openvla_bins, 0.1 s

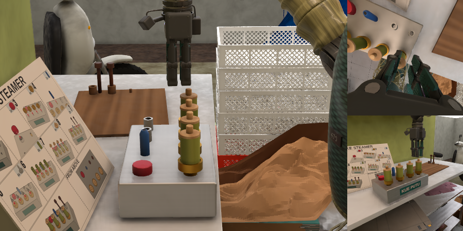R 11 -90 1295, 2 94 35, -6 -35 93, 28. Camera 581, -2 -94 -35

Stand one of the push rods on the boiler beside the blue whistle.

120 123 142 128 128 128 63
